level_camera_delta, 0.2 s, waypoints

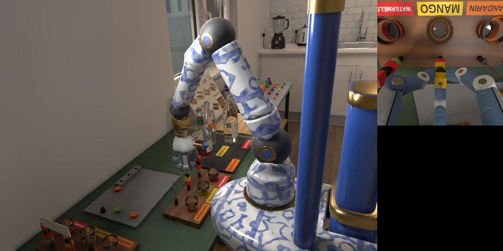R -63 581 934, 0 100 0, -85 0 -52, 17, tips 0 -16 146, 16 9 146, -14 8 147. Base. Camera 707, -4 39 92, 100 9 0

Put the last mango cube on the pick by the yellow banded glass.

R501501500500500500485t500503498i495497498m506497497 B500500500
